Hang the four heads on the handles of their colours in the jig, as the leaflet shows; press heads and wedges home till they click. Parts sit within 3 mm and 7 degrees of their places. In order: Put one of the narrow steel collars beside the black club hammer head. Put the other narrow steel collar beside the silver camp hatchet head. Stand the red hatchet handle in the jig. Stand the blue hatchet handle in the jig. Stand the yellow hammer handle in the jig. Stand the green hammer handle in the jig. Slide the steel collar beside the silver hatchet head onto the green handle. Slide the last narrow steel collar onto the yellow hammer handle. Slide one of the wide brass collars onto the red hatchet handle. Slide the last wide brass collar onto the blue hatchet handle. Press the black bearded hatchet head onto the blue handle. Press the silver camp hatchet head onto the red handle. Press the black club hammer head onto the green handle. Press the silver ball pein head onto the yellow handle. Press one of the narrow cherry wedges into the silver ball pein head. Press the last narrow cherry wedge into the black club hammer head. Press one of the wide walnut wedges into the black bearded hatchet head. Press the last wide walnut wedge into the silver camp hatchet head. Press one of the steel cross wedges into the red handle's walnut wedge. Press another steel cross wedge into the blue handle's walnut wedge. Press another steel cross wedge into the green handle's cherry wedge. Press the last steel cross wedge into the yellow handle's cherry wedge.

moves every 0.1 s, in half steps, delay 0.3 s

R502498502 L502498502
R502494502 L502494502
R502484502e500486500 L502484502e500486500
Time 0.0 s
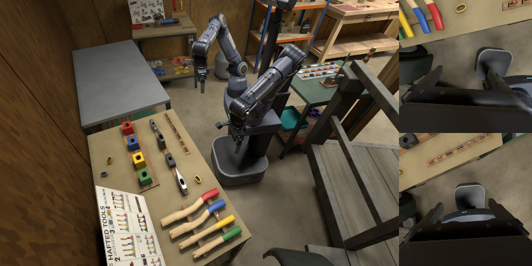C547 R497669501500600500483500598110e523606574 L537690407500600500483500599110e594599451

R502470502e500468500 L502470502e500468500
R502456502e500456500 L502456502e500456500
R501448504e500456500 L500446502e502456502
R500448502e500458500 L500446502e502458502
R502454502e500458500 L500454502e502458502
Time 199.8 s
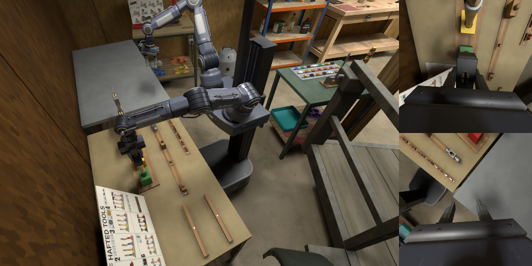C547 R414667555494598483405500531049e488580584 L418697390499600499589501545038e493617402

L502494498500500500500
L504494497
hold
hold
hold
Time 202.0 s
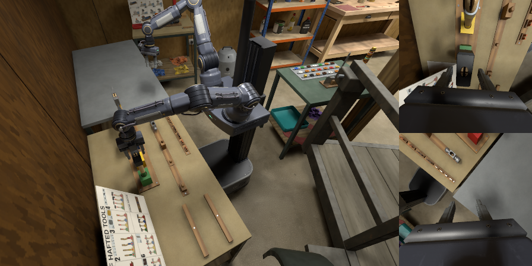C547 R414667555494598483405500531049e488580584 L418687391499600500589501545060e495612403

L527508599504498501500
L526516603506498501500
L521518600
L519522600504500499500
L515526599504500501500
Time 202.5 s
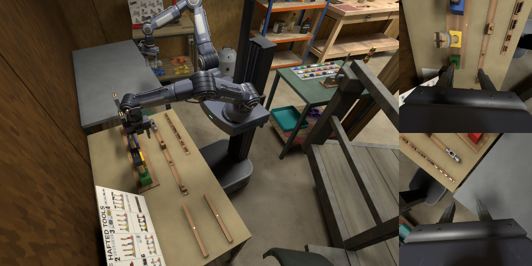C547 R414667555494598483405500531049e488580584 L424685415499600503589499546060e499601407

L509532600506500501500
L505536599
L500540595504500501500
L496544594e463524535
L489548591505500503500
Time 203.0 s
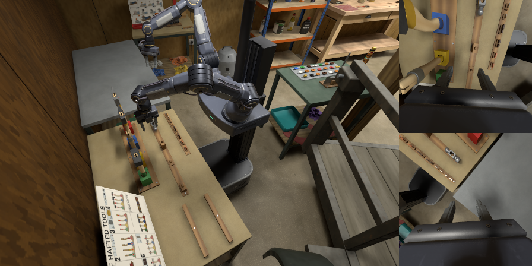C547 R414667555494598483405500531049e488580584 L427693442499600507589498546060e495600415

L485550588
L480556585
L475558581503500504500
L473560580
L470560576503502504500
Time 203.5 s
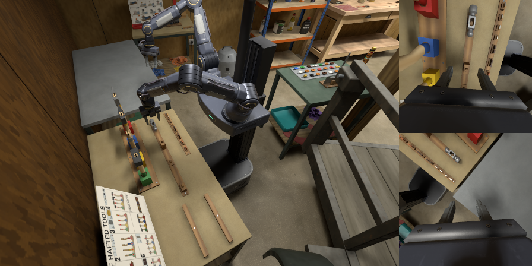C547 R414667555494598483405500531049e488580584 L424707466497600509589498546060e484608427

L470562576503502504500
L472560574
L475554567503502504500
L477546557
L483534541
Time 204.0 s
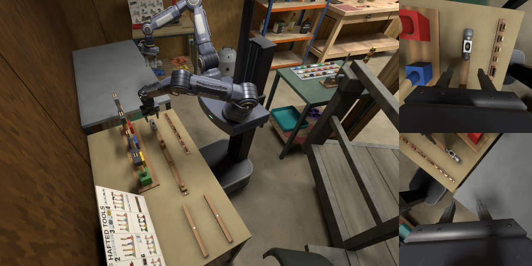C547 R414667555494598483405500531049e488580583 L416724487496599511589499546060e474624444

L491522528500500502500
L496508513
hold
hold
hold
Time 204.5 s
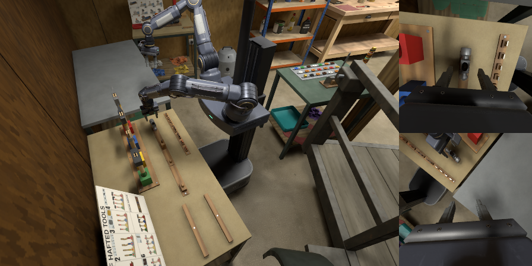C547 R414667555494598483405500531049e488580583 L412732497495599512589499545060e471634453

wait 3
L502512500500500502491
L502528500
L502540498
L502540498
L502538500
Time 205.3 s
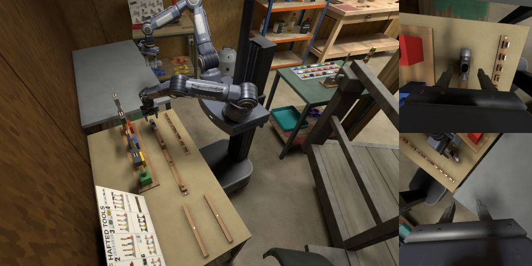C547 R414667555494598483405500531049e488580584 L411735498494599512589500545051e471636453

L502536500
L502534498
L504532499
L502528500
L502522500
